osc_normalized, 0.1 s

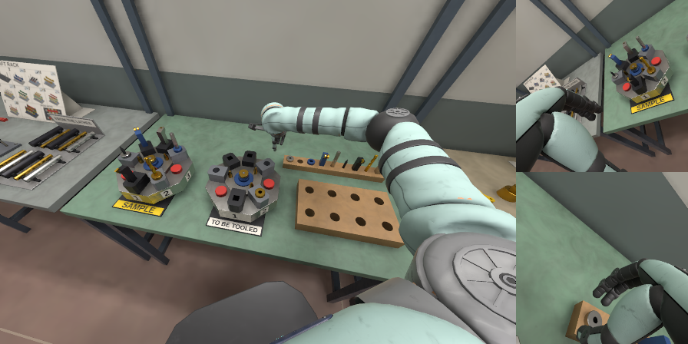R 602 -292 982, 0 0 -100, 68 -73 0, 34, tips 13 17 104, 20 64 105, 5 64 105. L 270 330 1275, 0 0 -100, -100 0 0, 81, tips 13 10 103, 18 -89 104, 3 -90 105. Base. Head -19 44. Camera 104 -26 1431, 63 -23 -74, -33 -95 2

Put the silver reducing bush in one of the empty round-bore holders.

[-0.002, -0.114, -0.078, -0.001, 0.003, 0.069, -0.03, 0.000, 0.000, 0.000, 0.000, 0.000, 0.000, 0.000, 0.000, 0.000, -0.001, -0.003, 0.001, 0.000, 0.000, 0.000, -1.00, 0.000, 0.000, 0.000, 0.000, 0.000, 0.000, 0.000, 0.000, 0.000, 0.000, 0.000, 0.000, 0.000, 0.000]
